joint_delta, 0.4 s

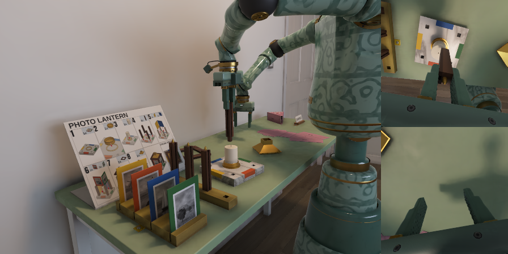R joints 77 56 -113 98 91 -64 -10, 401 -326 86, 0 1 -100, 97 -23 0, 62. L joints 97 23 -107 99 117 -87 66, 432 78 251, -1 0 -100, -58 -82 1, 19. Torso joints 449. Base. Camera 347 1007 394, 24 -94 -23, -97 -23 -5

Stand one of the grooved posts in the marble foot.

L448394499408462527505490 B500500500
